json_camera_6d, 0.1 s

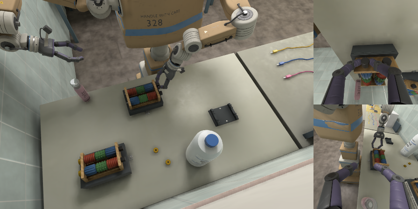R -334 -219 772, 82 6 57, 31 79 -53, 40, tips 0 -29 146, 0 28 147. L 10 -106 953, -43 52 74, 30 86 -42, 15, tips 0 15 145, 0 -16 146. Base. Camera 882, 0 -45 -90
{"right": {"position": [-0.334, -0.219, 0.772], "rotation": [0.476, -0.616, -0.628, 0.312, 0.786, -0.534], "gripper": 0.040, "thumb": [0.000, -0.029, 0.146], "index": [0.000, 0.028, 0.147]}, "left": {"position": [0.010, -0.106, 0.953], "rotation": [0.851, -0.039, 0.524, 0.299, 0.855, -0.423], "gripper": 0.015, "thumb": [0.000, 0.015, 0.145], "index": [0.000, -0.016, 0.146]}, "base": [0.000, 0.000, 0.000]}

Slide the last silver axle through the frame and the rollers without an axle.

{"right": {"position": [-0.334, -0.219, 0.772], "rotation": [0.476, -0.616, -0.628, 0.312, 0.786, -0.534], "gripper": 0.041, "thumb": [0.000, -0.029, 0.146], "index": [0.000, 0.028, 0.147]}, "left": {"position": [0.007, -0.104, 0.952], "rotation": [0.851, -0.038, 0.524, 0.299, 0.855, -0.424], "gripper": 0.000, "thumb": [0.000, -0.015, 0.128], "index": [0.000, 0.029, 0.114]}, "base": [0.000, 0.000, 0.000]}
